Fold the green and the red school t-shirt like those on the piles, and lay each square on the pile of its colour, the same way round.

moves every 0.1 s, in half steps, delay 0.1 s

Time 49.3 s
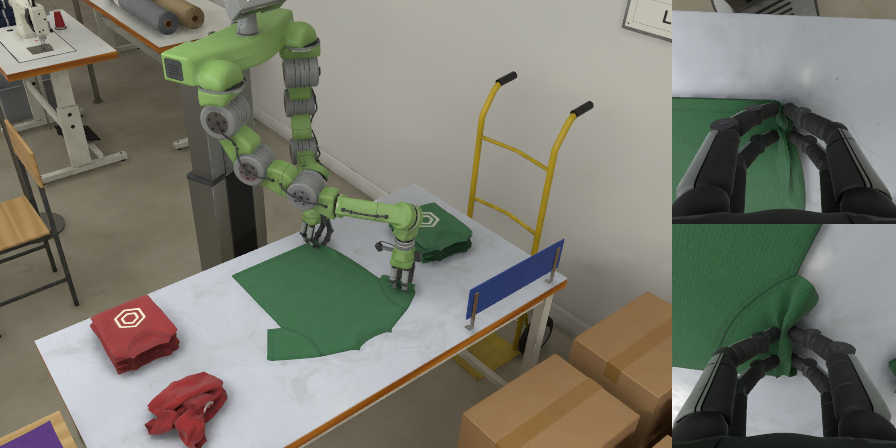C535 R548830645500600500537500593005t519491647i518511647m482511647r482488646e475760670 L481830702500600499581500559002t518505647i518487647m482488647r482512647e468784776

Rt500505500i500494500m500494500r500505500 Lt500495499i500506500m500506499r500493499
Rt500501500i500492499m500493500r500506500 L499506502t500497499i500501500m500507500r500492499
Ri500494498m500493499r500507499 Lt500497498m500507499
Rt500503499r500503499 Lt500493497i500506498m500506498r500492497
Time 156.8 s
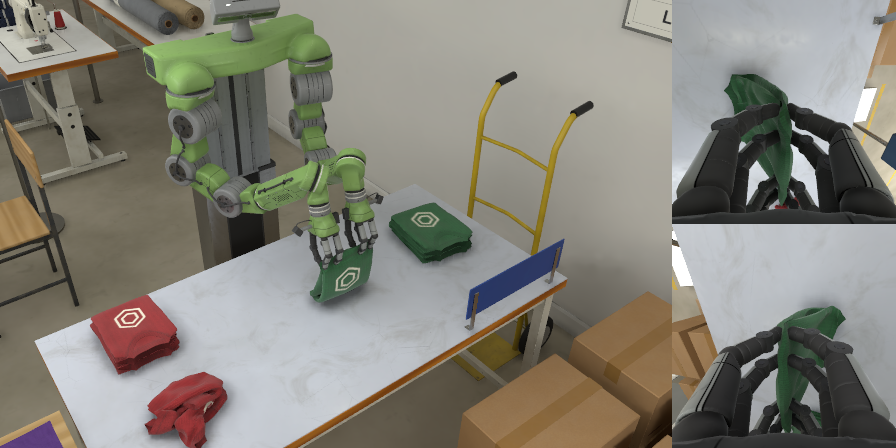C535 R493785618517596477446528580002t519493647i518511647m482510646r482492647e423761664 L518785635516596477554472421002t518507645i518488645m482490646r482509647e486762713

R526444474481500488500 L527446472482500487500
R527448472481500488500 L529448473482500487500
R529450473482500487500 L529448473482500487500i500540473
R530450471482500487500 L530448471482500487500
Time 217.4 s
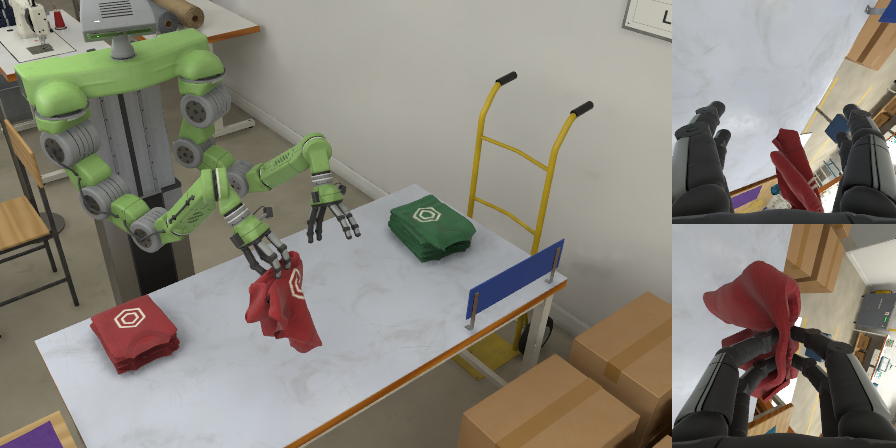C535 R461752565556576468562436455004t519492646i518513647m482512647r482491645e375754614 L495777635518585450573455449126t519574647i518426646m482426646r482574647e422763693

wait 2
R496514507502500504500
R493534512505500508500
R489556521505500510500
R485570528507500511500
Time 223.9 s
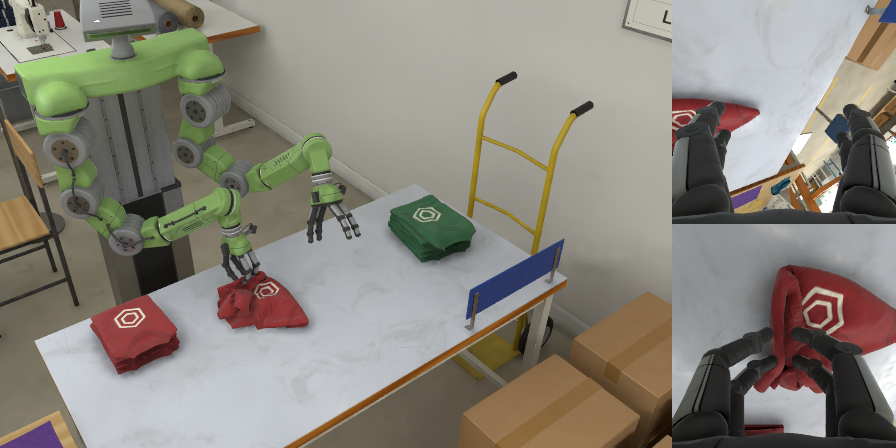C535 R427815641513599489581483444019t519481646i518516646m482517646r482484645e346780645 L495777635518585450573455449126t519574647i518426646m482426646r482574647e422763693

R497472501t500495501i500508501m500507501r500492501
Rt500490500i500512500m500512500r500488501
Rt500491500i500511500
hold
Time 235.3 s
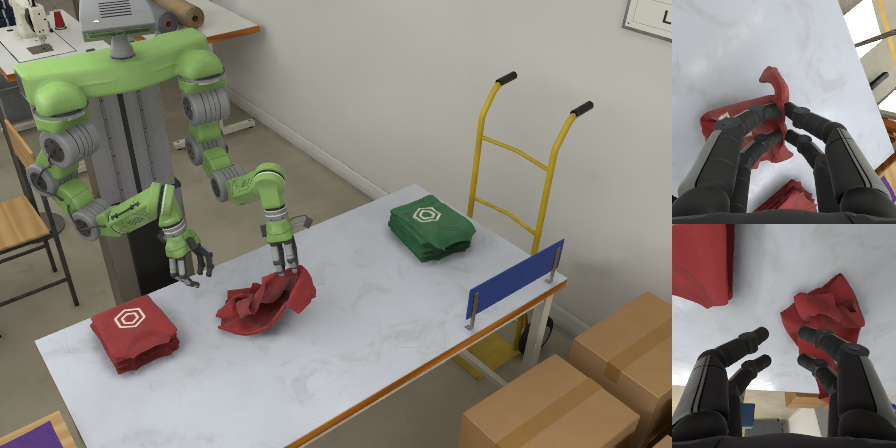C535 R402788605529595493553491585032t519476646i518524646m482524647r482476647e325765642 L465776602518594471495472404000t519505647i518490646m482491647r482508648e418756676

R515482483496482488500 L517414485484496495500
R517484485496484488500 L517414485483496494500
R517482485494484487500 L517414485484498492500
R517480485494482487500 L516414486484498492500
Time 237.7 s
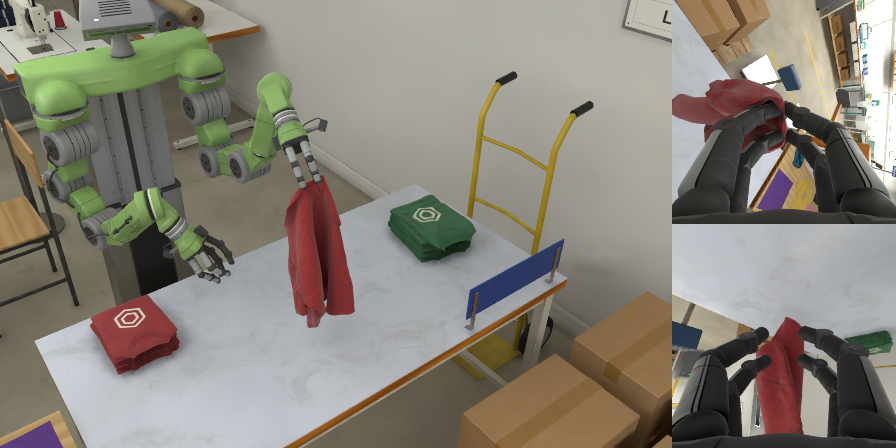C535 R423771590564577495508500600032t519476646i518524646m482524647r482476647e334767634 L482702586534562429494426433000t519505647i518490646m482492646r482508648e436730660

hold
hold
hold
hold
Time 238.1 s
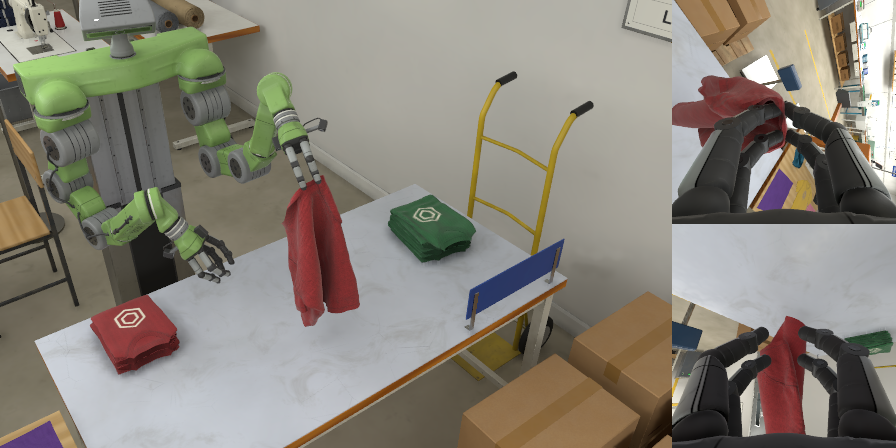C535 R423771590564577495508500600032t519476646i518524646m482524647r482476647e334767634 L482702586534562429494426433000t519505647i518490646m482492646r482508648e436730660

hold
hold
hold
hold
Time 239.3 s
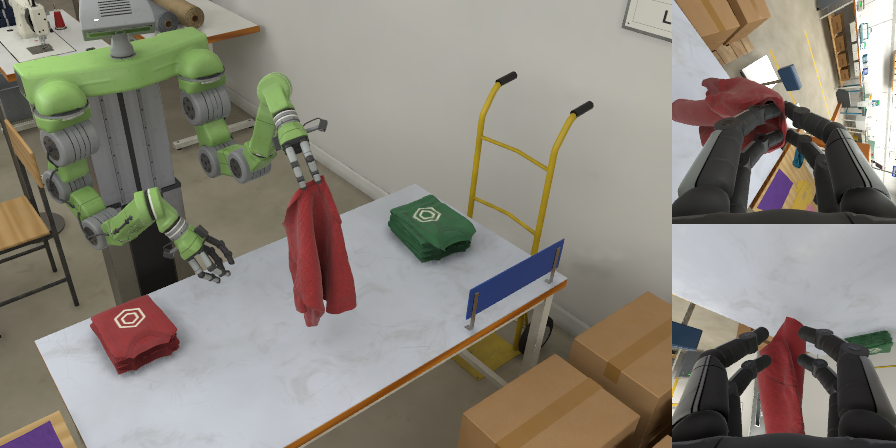C535 R423771590564577495508500600032t519476646i518524646m482524647r482476647e334767634 L482702586534562429494426433000t519505647i518490646m482492646r482508648e436730660

hold
hold
hold
hold
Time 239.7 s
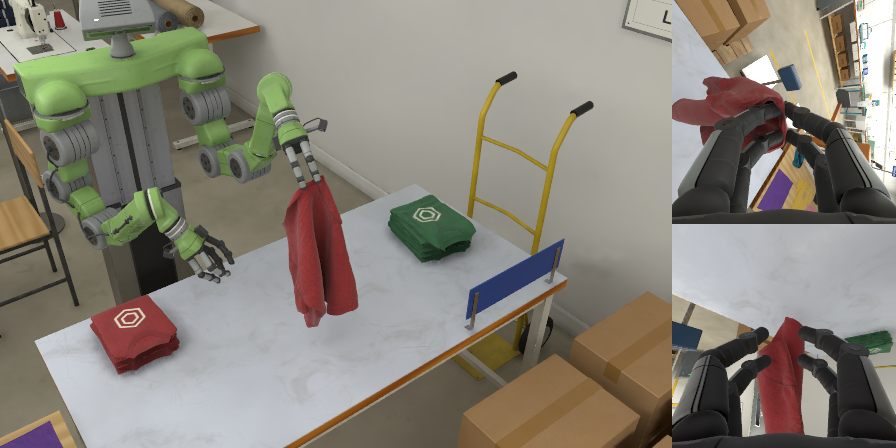C535 R423771590564577495508500600032t519476646i518524646m482524647r482476647e334767634 L482702586534562429494426433000t519505647i518490646m482492646r482508648e436730660

hold
hold
hold
hold
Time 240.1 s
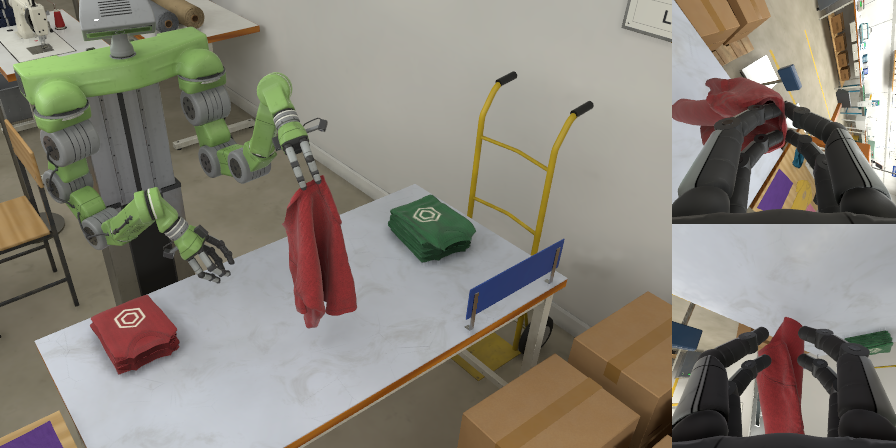C535 R423771590564577495508500600032t519476646i518524646m482524647r482476647e334767634 L482702586534562429494426433000t519505647i518490646m482492646r482508648e436730660

hold
hold
hold
hold
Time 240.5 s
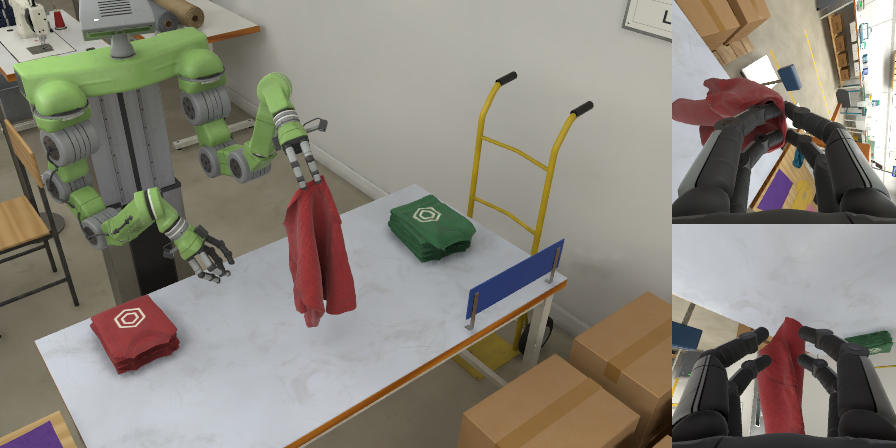C535 R423771590564577495508500600032t519476646i518524646m482524647r482476647e334767634 L482702586534562429494426433000t519505647i518490646m482492646r482508648e436730660

hold
hold
hold
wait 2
R502496504501504498500 L499498502498498503500
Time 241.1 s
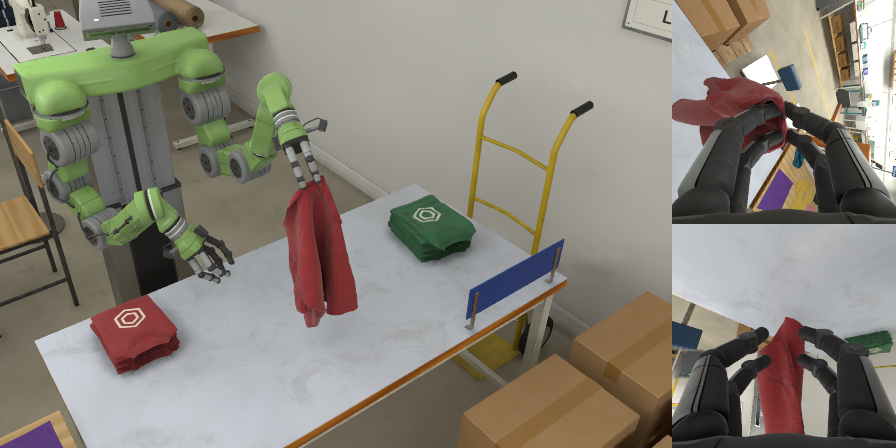C535 R423771590564577495508500600032t519476646i518524646m482524647r482476647e334767634 L482702586534562429494426433000t519505647i518490646m482492646r482508648e436730660

R509492508499508497500 L499498502495492508500
R517488511499512494500 L498498503494488513500
R524486515499514494500 L500498504493484515500
R525486516497516493500 L500498504492482516500
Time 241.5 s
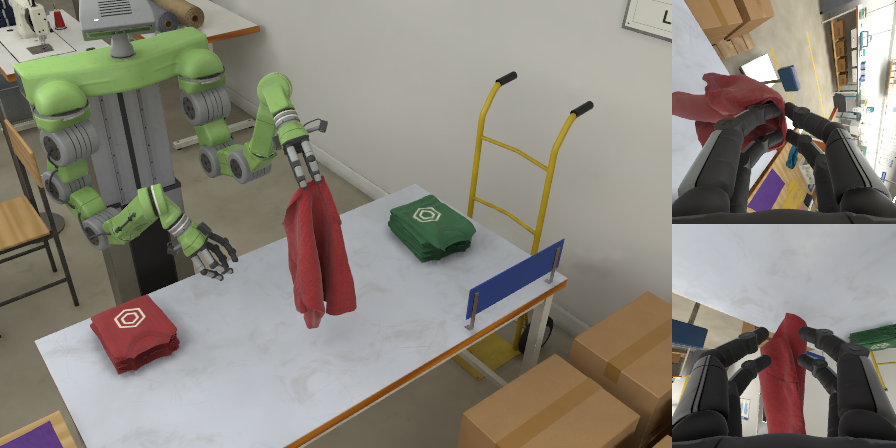C535 R427769592566575489515500599032t519476646i518524646m482524647r482476647e335768634 L482702586535562429506424436000t519505647i518490646m482492646r482508648e436730660

R525486516497518493500 L501498503492482516500
R524486515498518492500 L501496503494482517500
R524486515498516492500 L499496502494482517500
R524486515497516493500 L498498503492482516500
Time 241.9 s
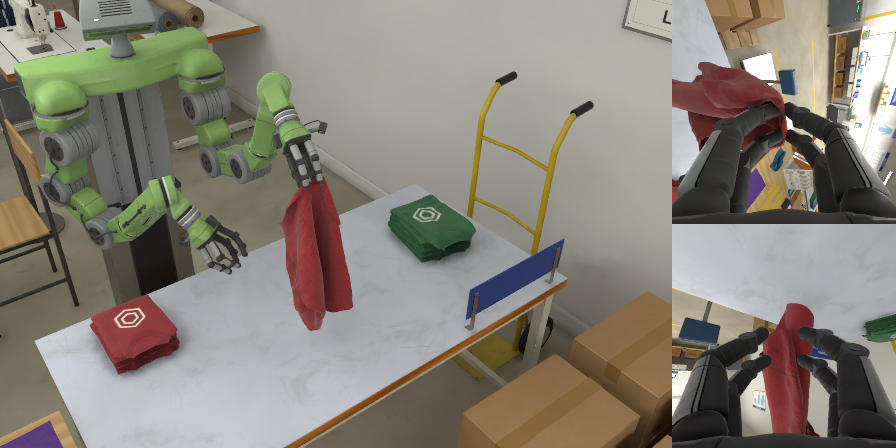C535 R432766594567572481527501596032t519476646i518524646m482524647r482476647e336768636 L482702586536563431522422441000t519505647i518490646m482492646r482508648e436730659

R524486515499518494500 L500498504492482516500
R525486516500518493500 L500498504492482516500
R525484516498516492500 L501496503492482516500
R525484516497516493500 L499498502492482516500
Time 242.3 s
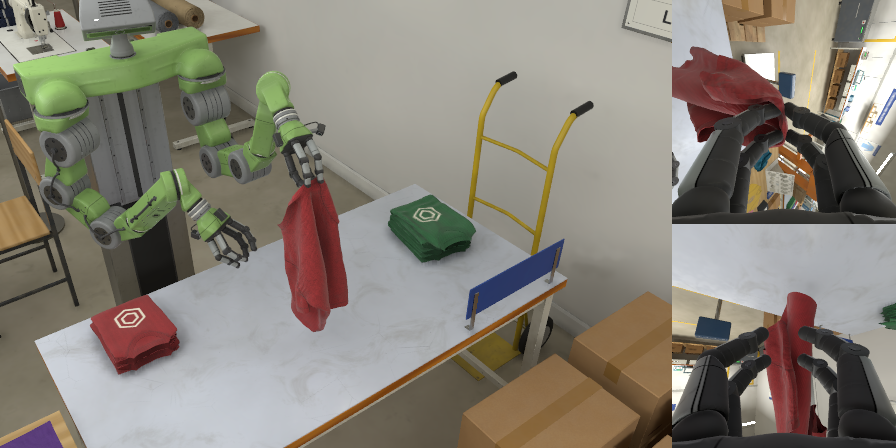C535 R438763597567568470540500592032t519476646i518524646m482524647r482476647e339769637 L483702587537563432540423450000t519505647i518490646m482492646r482508648e436730658

R524486515497516493500 L498498503492482516500
R518490513499514494500 L498496503494484513500
R513492510500510496500 L498496503496490510500
R506494506499504497500 L498498503497494505500
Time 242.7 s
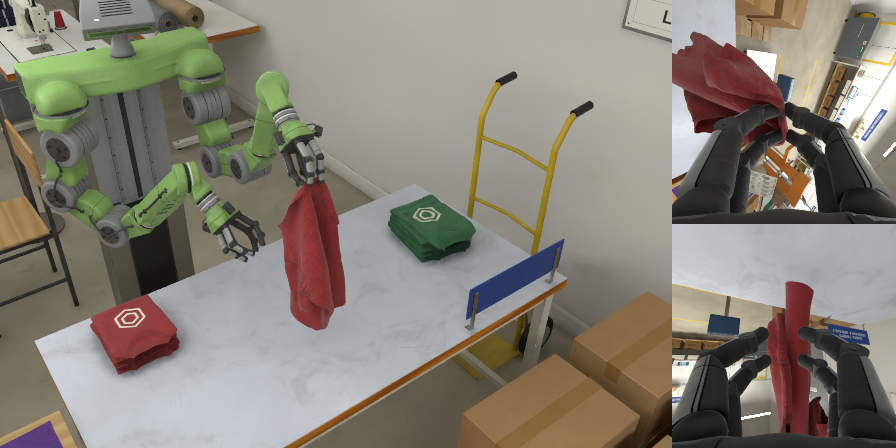C535 R443761600566565463549499587032t519476646i518524646m482524647r482476647e343768638 L483702587538564434553426459000t519505647i518490646m482492646r482508648e437729657

L497498501499498502500
L497498501
hold
hold
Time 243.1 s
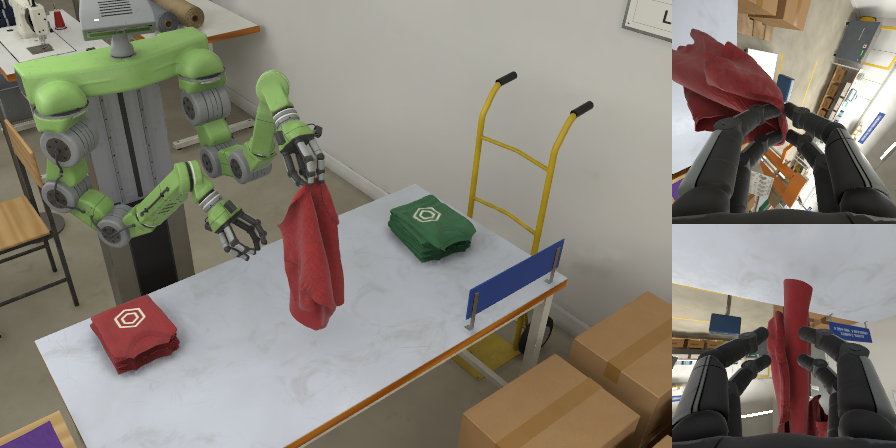C535 R443761600567565463549500587032t519476646i518524646m482524647r482476647e343768638 L483702587538564434554426459000t519505647i518490646m482492646r482508648e437729657

R497498501
L496498502
hold
L494498501
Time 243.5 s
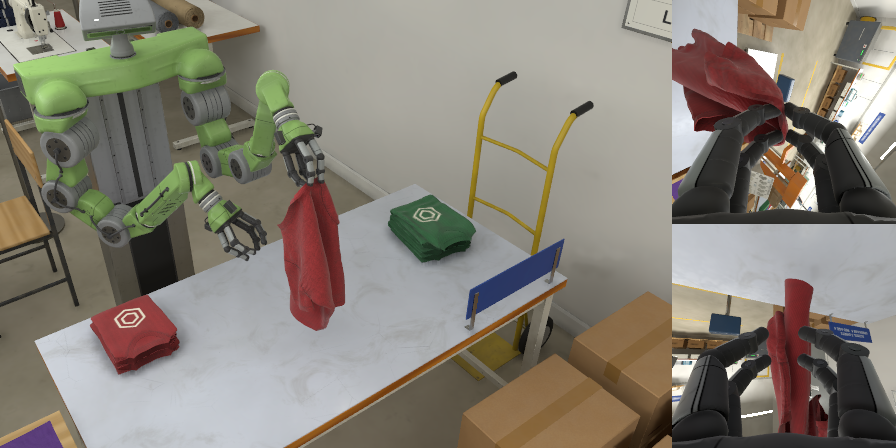C535 R443760600567565463549500587032t519476646i518524646m482524647r482476647e343768638 L483702587538564434554426459000t519505647i518490646m482492646r482508648e437729657

hold
hold
hold
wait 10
R504496498496502495500t500501500i500499500m500499500r500501500
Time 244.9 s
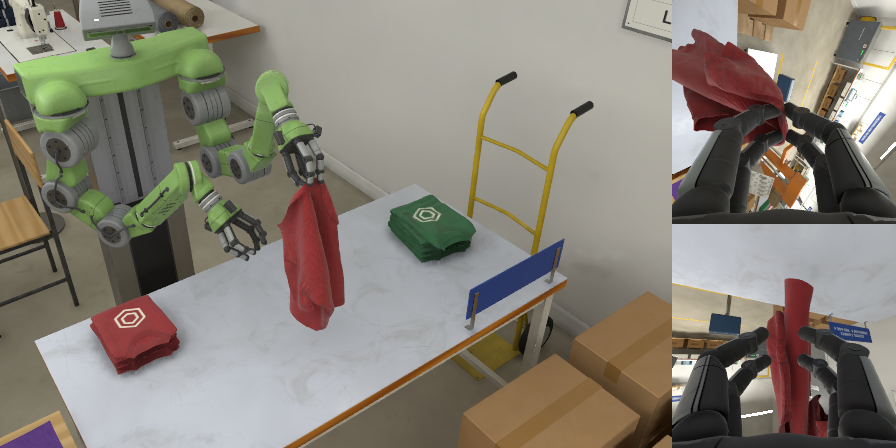C535 R443760600567565463549500587032t519476646i518524646m482524647r482476647e343768638 L483702587538564434554426459000t519505647i518490646m482492646r482508648e436729657

R512494496493504489500t500506499i500491498m500491498r500509498
R521490492489508484500t500502500i500498500m500498500r500502500
R527488491485510479500t500505499i500492498m500492498r500508498
R531488491484510476500t500498501i500503501m500503501r500497501
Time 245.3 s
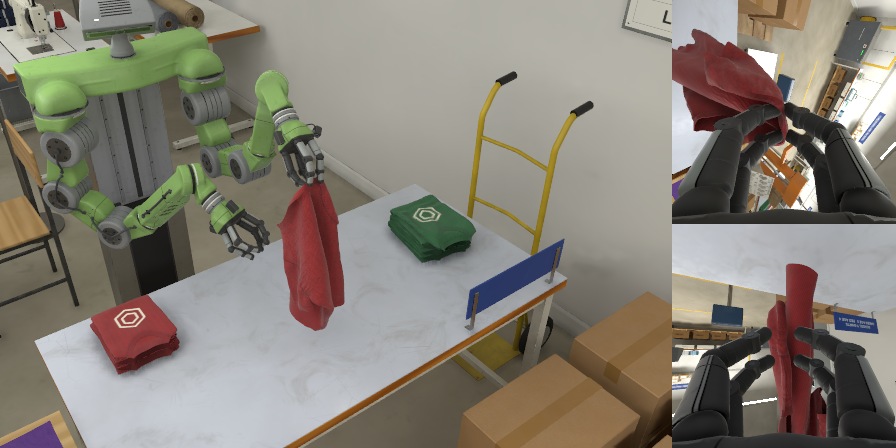C535 R448758598571554455554501584024t519480646i518519646m482519646r482481646e343771639 L483702587538564434554426459000t519505647i518490646m482492646r482508648e436729657

R531488489483508475500
R531486489483508475500
R530488490484508476500
R523490493487508480500
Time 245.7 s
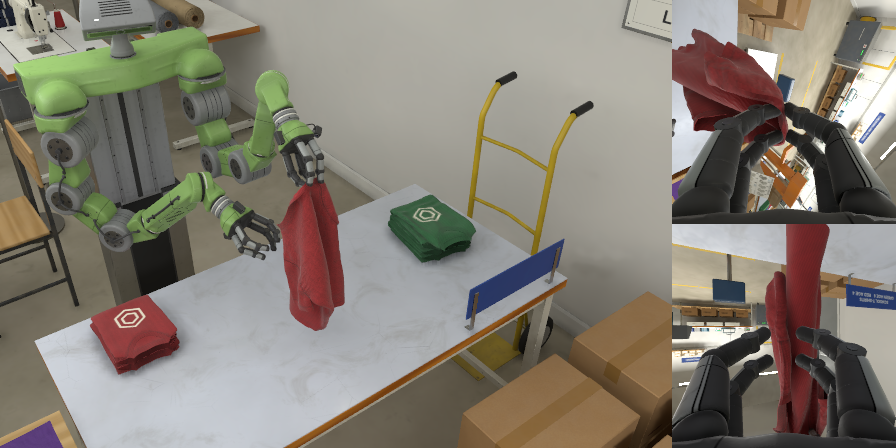C535 R455756595575535445559500581028t519478647i518522646m482522647r482478647e343774640 L483702587538564434554426459000t519505647i518490646m482492646r482508648e436729657

R515492495491506485500
R507494497
R502498501498500496500
R497500501498500499500
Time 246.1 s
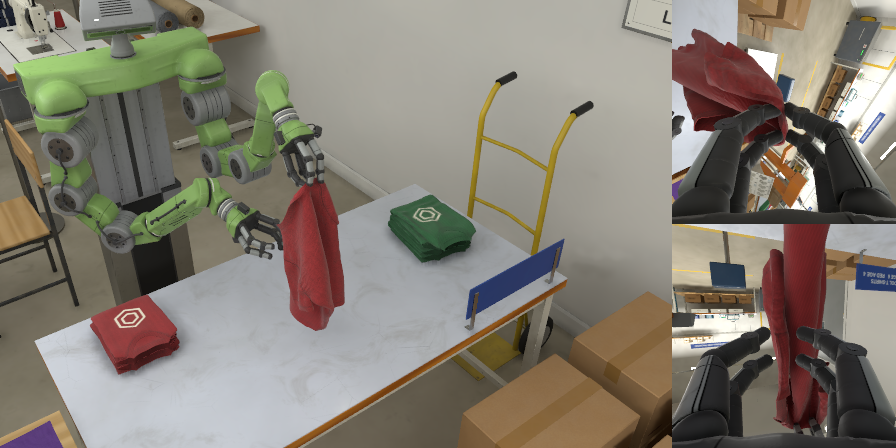C535 R458754594576528441561500579028t519478647i518522647m482522647r482478647e343775641 L483702587538564434554426459000t519505647i518490646m482492646r482508648e436729657

hold
hold
hold
R503498499
R508498495500502500500
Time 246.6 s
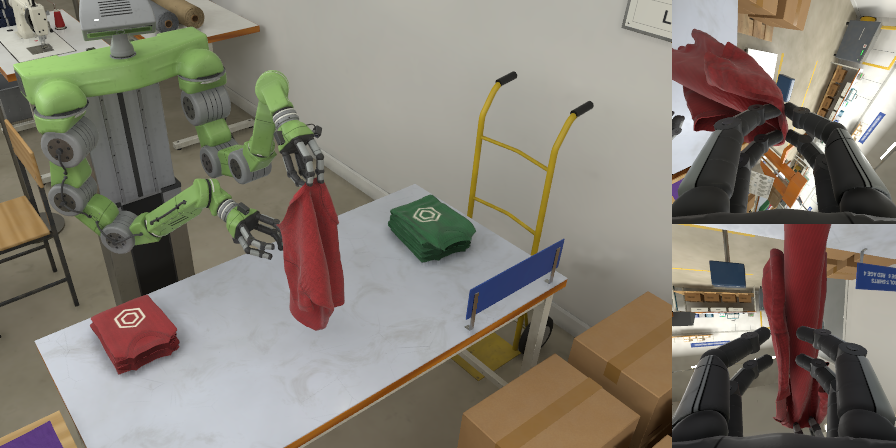C535 R458755594576527441561500579028t519478647i518522647m482522647r482478647e343775641 L483702587538564434554426459000t519505647i518490646m482492646r482508648e436729657

R514498490498504499500
R518498486498504499500
R519498481498504499500
R515498479
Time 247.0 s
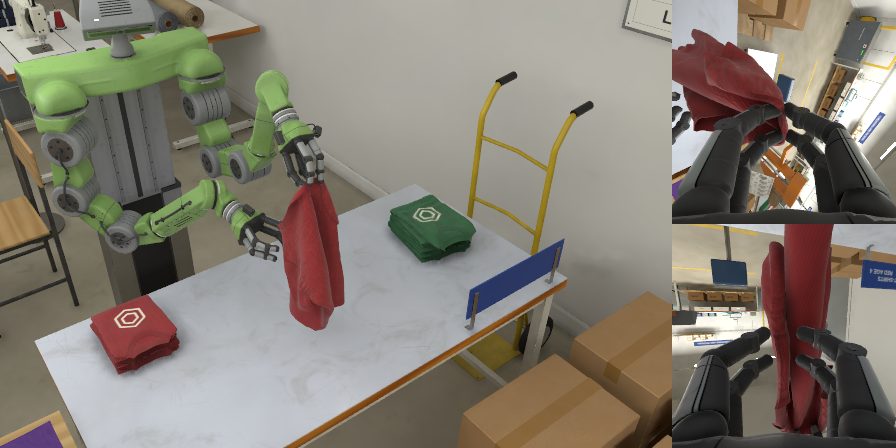C535 R462754591575526439563500577028t519478647i518522647m482522647r482478647e348774640 L483702587538564434554426459000t519505647i518490646m482492646r482508648e436729657

R514500478501502498500
R514498478
R514498478500502500500
R514496478
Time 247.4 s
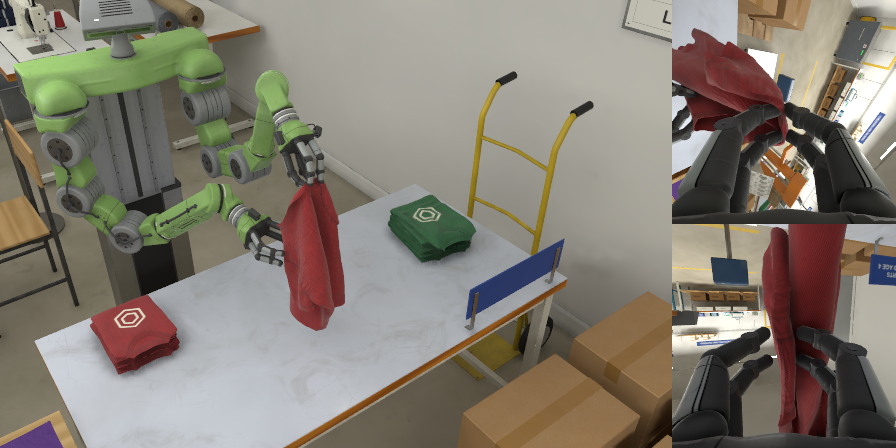C535 R465755586574526438564500576028t519478647i518522647m482522647r482478647e351773638 L483702587538564434554426459000t519505647i518490646m482492646r482508648e436729657

R511498483
R507498488
hold
hold
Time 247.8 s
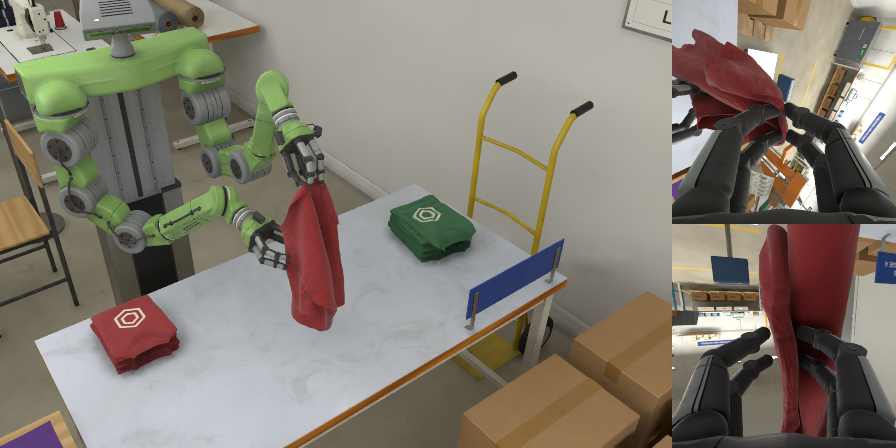C535 R468754583574526438565500576028t519478647i518522647m482522647r482478647e354772637 L483702587538564434554426459000t519505647i518490646m482492646r482508648e436729657

hold
hold
hold
hold
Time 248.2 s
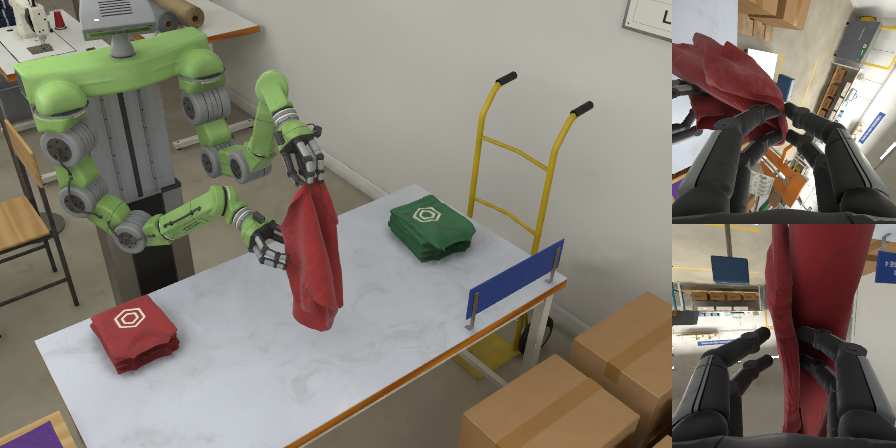C535 R468754583574526438565500576028t519478647i518522647m482522647r482478647e354772637 L483702587538564434554426459000t519505647i518490646m482492646r482508648e436729657

hold
hold
hold
hold
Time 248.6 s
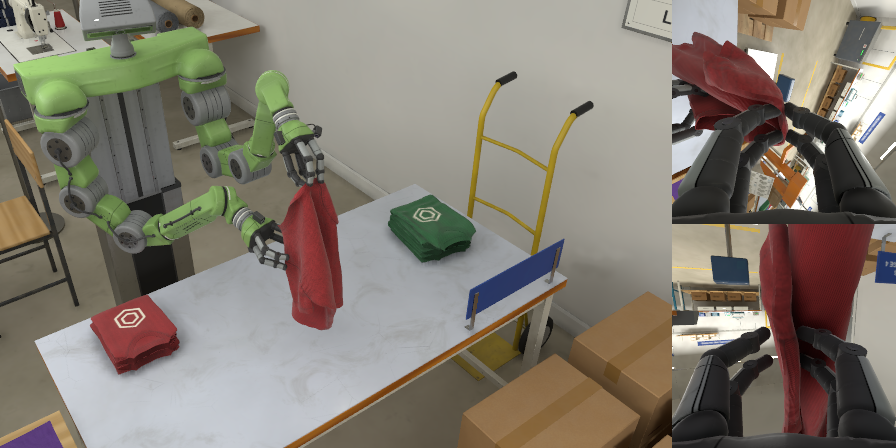C535 R468754583574526438565500576028t519478647i518522647m482522647r482478647e354772637 L483702587538564434554426459000t519505647i518490646m482492646r482508648e436729657

hold
hold
hold
hold
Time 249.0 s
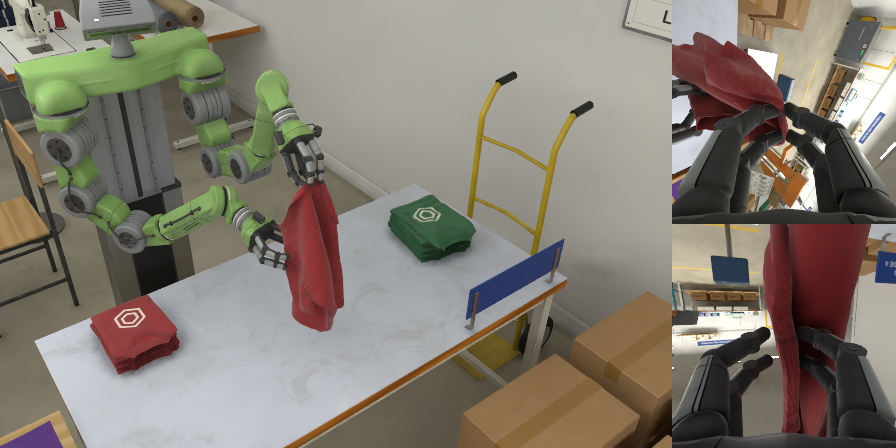C535 R468754583574526438565500576028t519478647i518522647m482522647r482478647e354772637 L483702587538564434554426459000t519505647i518490646m482492646r482508648e436729657

hold
hold
hold
hold
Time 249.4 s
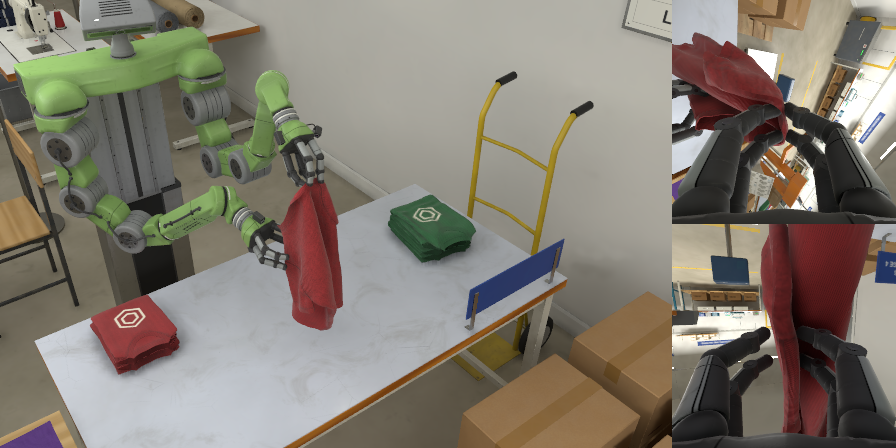C535 R468754583574526438565500576028t519478647i518522647m482522647r482478647e354772637 L483702587538564434554426459000t519505647i518490646m482492646r482508648e436729657

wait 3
Rt500501500m500499500r500501500
Rt500506500i500495500m500495500r500505500
hold
Rt500506500i500495500m500495500r500505500
Rt500506500i500495500m500495500r500505500
Rt500506500i500495500m500495500r500505500
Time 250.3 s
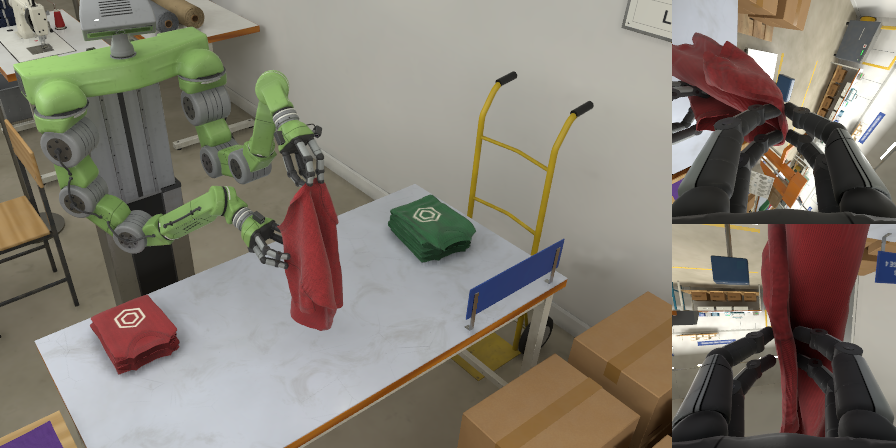C535 R468754583574526438565500576017t519485647i518517647m482517647r482483647e354772637 L483702587538564434554426459000t519505647i518490646m482492646r482508648e436729657

Rt500506500i500495500m500495500r500505500
Rt500506500i500495500m500495500r500505500
Rt500506500i500495500m500495500r500505500
Rt500506500i500495500m500495500r500505500
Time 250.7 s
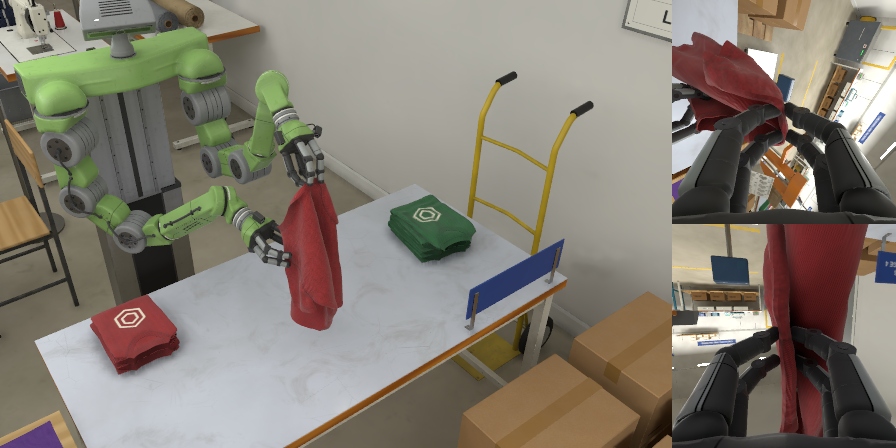C535 R468754583574526438565500576003t519492647i518511647m482511647r482489647e354772637 L483702587538564434554426459000t519505647i518490646m482492646r482508648e436729657

Rt500506500i500495500m500495500r500505500
Rt500506499i500494499m500495500r500505500
Ri500492499m500494500r500506500
Rt500503498i500496498m500492499r500507499
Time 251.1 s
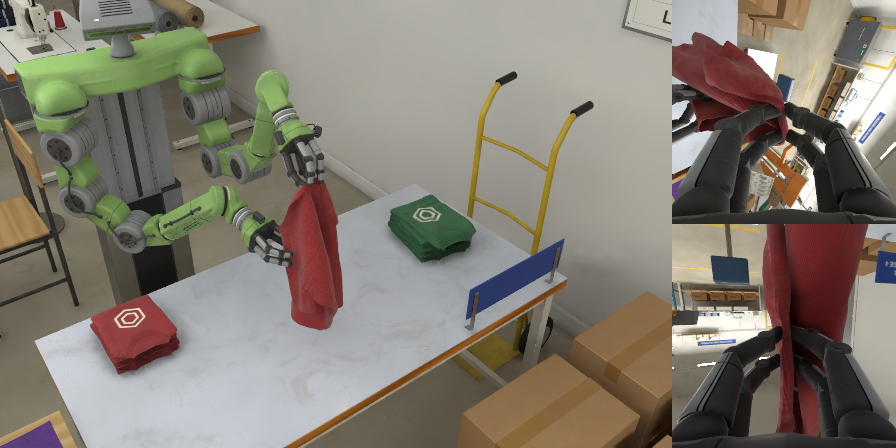C535 R468754583574526438565500576000t519495648i518511648m482508648r482492648e354772637 L483702587538564434554426459000t519505647i518490646m482492646r482508648e436729657

Rt500506498i500494498m500495498r500505498
Rt500519491i500476488m500476487r500523487
Rt500529482i500461475m500462473r500538473
Rt500535475i500453464m500454463r500546463
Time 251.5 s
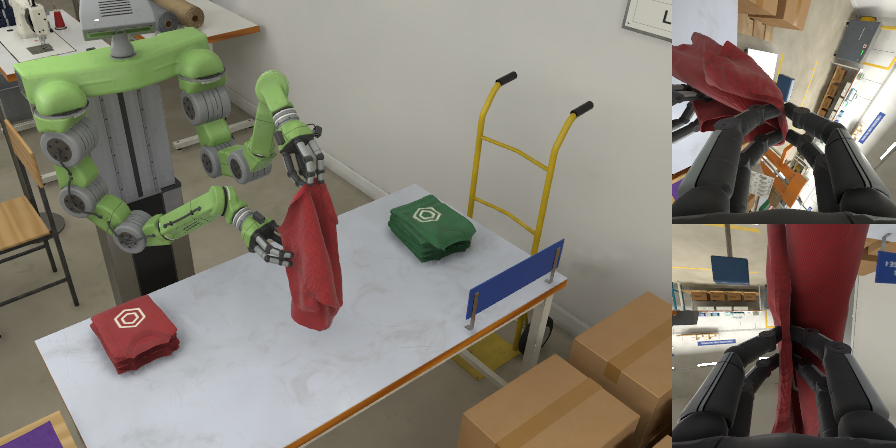C535 R468754583574526438565500576000t519496648i518511648m482508648r482492648e354772637 L483702587538564434554426459000t519505647i518490646m482492646r482508648e436729657

hold
hold
hold
hold
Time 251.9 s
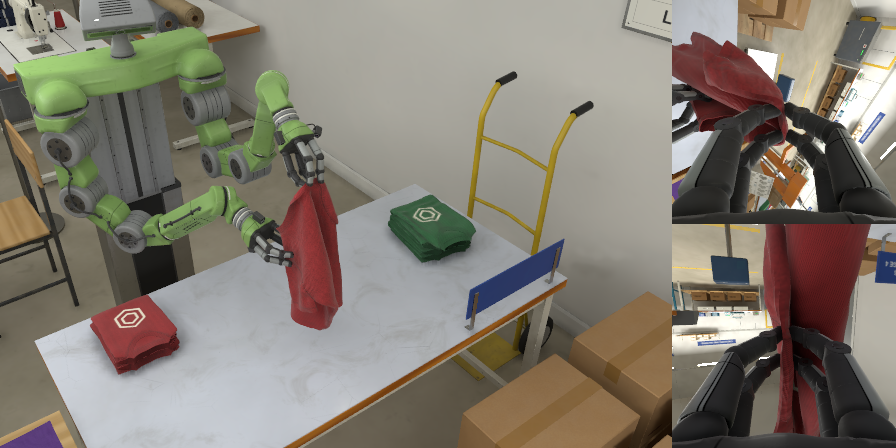C535 R468754583574526438565500576000t519496648i518511648m482508648r482492648e354772637 L483702587538564434554426459000t519505647i518490646m482492646r482508648e436729657

R497498498
R495498497 L494498499 B499501500
R494498494 L493498496 B499503500
R494498494 L493498493 B498504500
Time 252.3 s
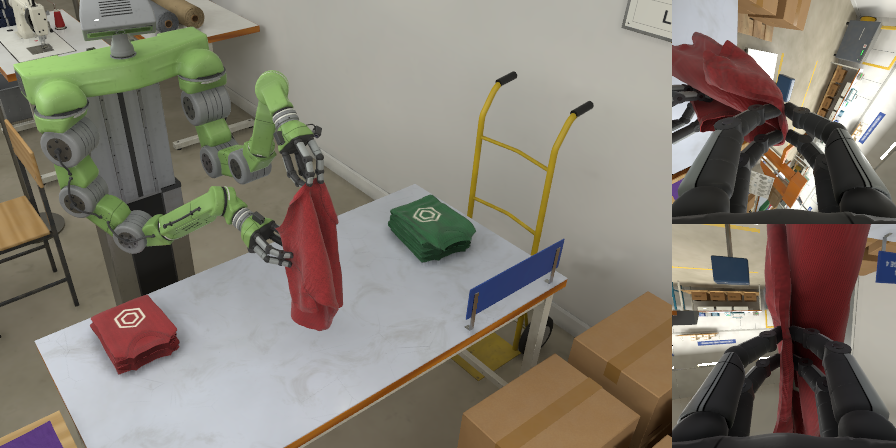C535 R467754582574526438565500576000t519496648i518511648m482508648r482492648e354772637 L483702587538564434554426459000t519505647i518490646m482492646r482508648e436729657

R493498493 L493498493 B497505500
R492500490 L492498490 B496507500
R490498486 L489496488 B496508500
R489498484 L488498485 B496509500
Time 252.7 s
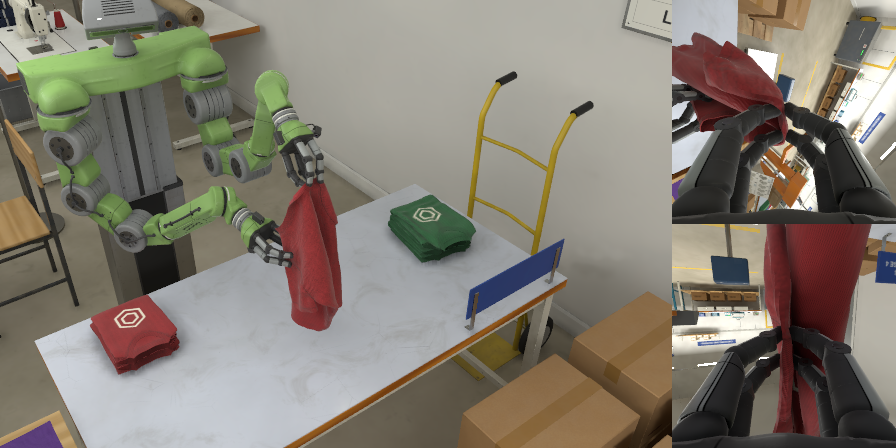C535 R467754582574526438565500576000t519496648i518511648m482508648r482492648e354772639 L483702587538564434554426459000t519505647i518490646m482492646r482508648e437729659

R487498483 L487500480 B495510500
R485500479 L485498479 B495511500
R485500479 L485498479 B494512500
R484498476 L485498479 B494513500
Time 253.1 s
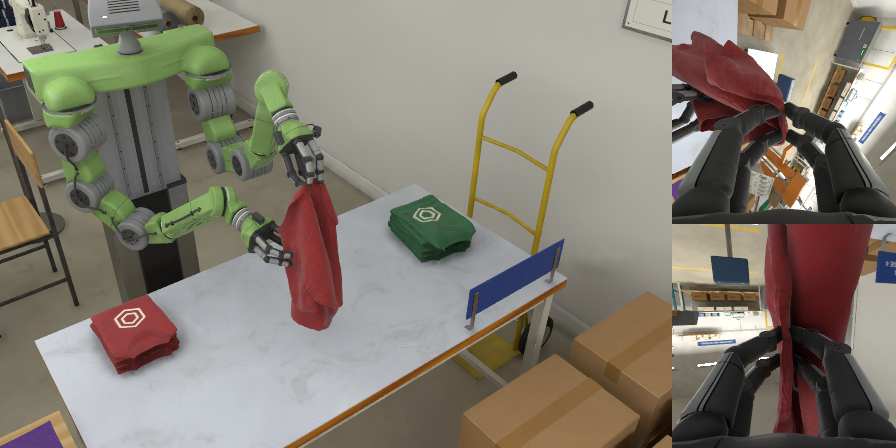C535 R467755582574526438565500576000t519496648i518511648m482508648r482492648e355773642 L483702587538564434554426459000t519505647i518490646m482492646r482508648e438728660

R484498476 L484498476 B493514500
R483496475 L483496475 B493514500
R484498473 L483498475 B493514500
R482498472 L481496474 B493515500
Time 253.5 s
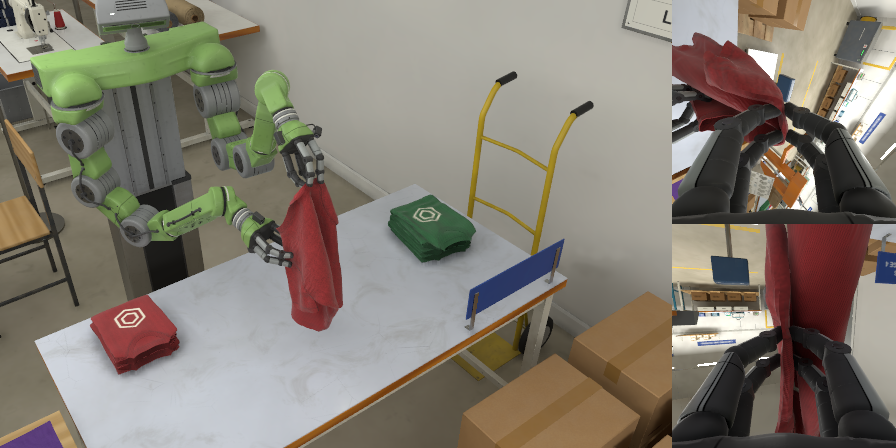C535 R468754582574526438565500576000t519496648i518511648m482508648r482492648e357773646 L483702587538564434554426459000t519505647i518490646m482492646r482508648e439727663

R480498471 L480500471 B493515500
R482498472 L482498472 B492515500
R483500471 L482498472 B492515500
R482500472 L479498473 B492516500
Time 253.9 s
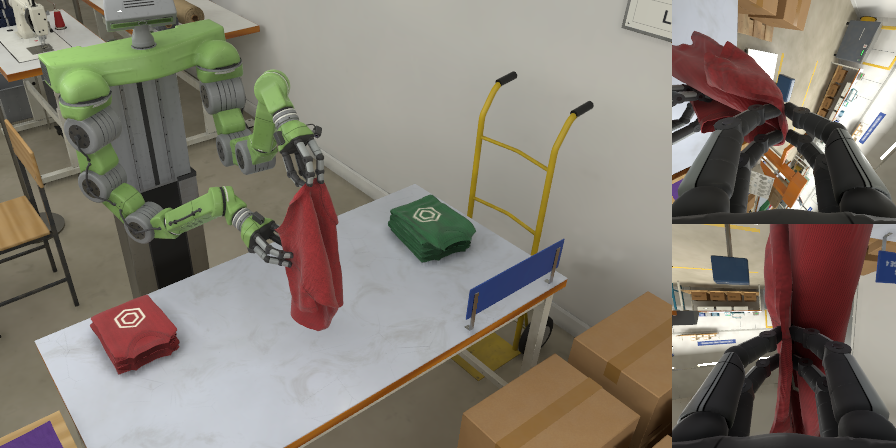C535 R468755582574526438565500576000t519496648i518511648m482508648r482492648e359773651 L483702587538565434554426459000t519505647i518490646m482492646r482508648e440726666

R482498472 L481496474 B493516500
R484498473 L484498473 B493515500
R484498473 L484498473 B493514500
R484500473 L484500473 B493514500
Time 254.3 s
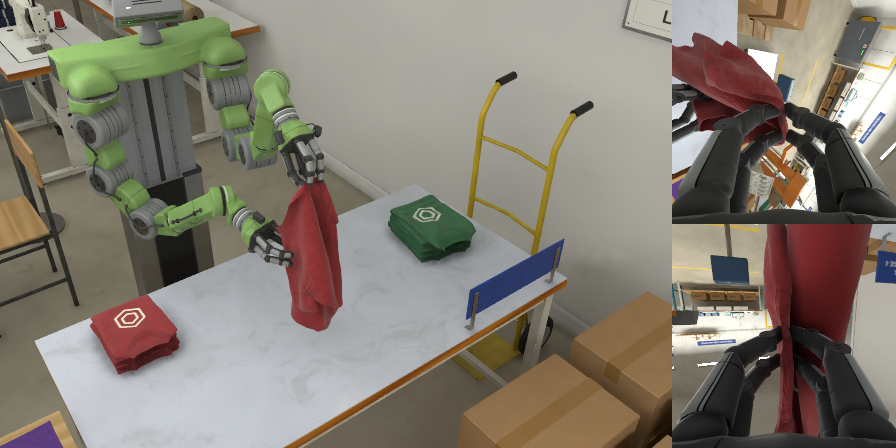C535 R468755582574526438565500576000t519496648i518511648m482508648r482492648e361773655 L483702587538565434554426459000t519505647i518490646m482492646r482508648e441725668

R483498475 L482498477 B493514500
R483498478 L485498479 B494513500
R487498480 L486496482 B494512500
R487498480 L486498482 B495511500
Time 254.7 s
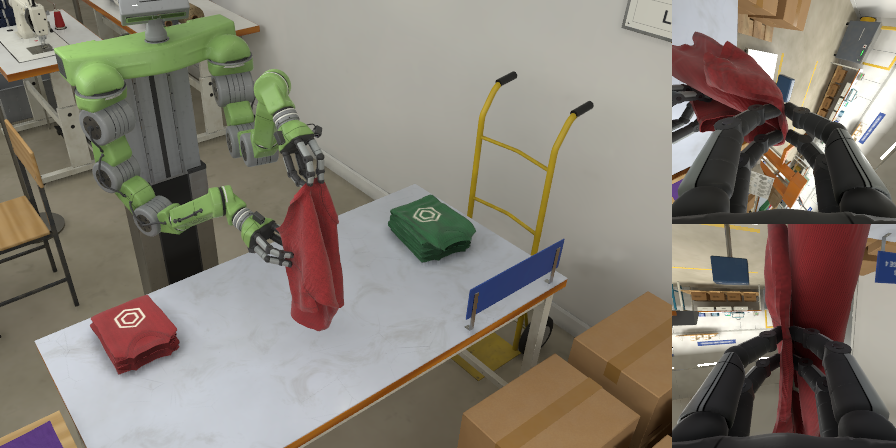C535 R468754583574526438565500576000t519496648i518511648m482508648r482492648e364773659 L483702587538564434554426459000t519505647i518490646m482492646r482508648e443723671

R488498481 L487498483 B495510500
R489498484 L489498484 B496509500
R490498486 L488500485 B496508500
R490498489 L490496489 B496507500
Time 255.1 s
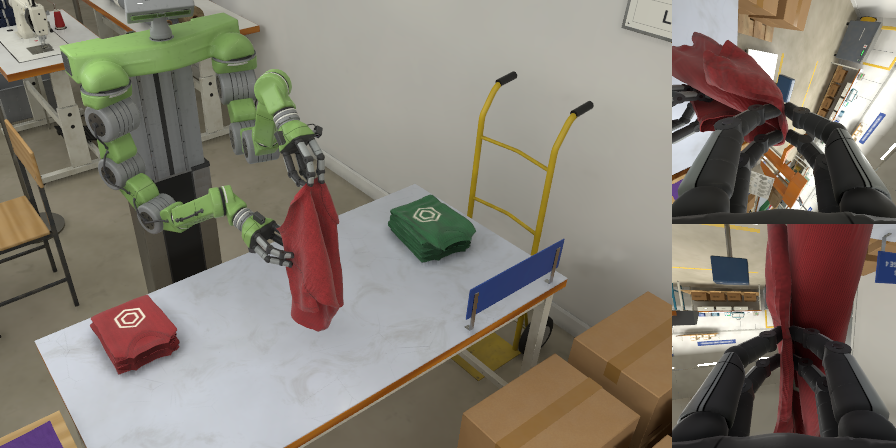C535 R468755582574527438565500576000t519496648i518511648m482508648r482492648e365773662 L483702587538564434554426459000t519505647i518490646m482492646r482508648e443722673

R494498491 L493498493 B497505500
R494498494 L493498496 B498504500
R495498497 L495498497 B499503500
R497498498 L497498498
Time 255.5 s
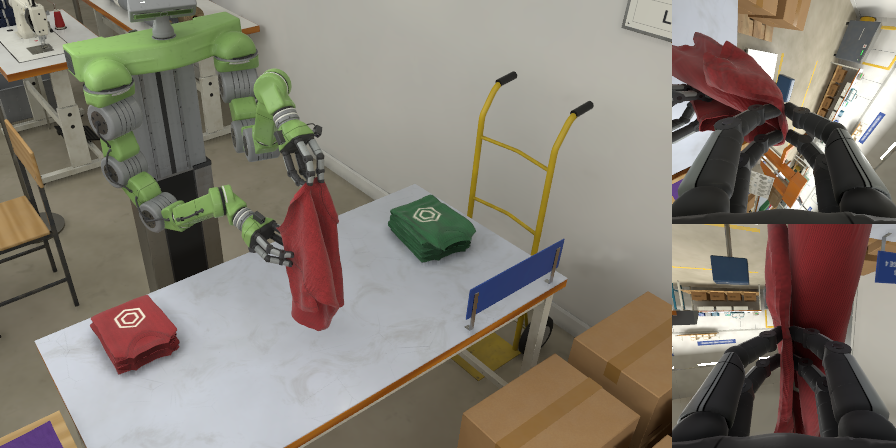C535 R468755583574526438565500576000t519496648i518511648m482508648r482492648e366773663 L483702587538564434554426459000t519505647i518490646m482492646r482508648e444722674

L497498501
R497498501
hold
hold
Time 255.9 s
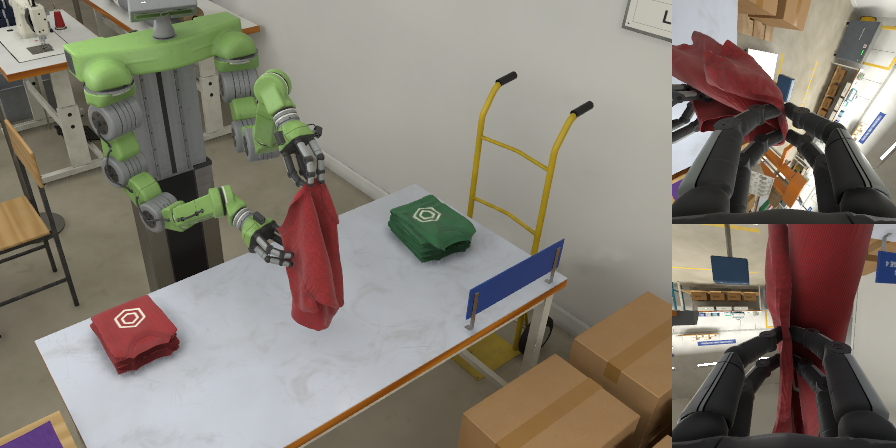C535 R468755582574526438565500576000t519496648i518511648m482508648r482492648e366773663 L483702587538564434554426459000t519505647i518490646m482492646r482508648e444722674

hold
hold
hold
R498494499497498505500 L505498503
